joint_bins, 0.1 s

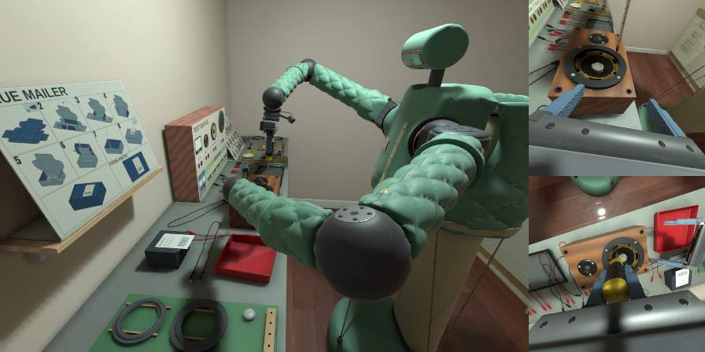R joints 118 40 -111 124 -75 70 79, 617 -67 1125, 5 12 -99, 1 99 12, 29. L joints 90 57 -106 116 -40 42 -76, 639 103 984, -18 -83 -53, -98 21 0, 110. Torso joints 692. Base. Camera 495 952 1443, 13 -91 -40, -99 -14 1

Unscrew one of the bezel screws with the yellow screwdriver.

132 125 122 127 130 129 167 44 128 128 128 128 128 128 128 255 129 128 128 128
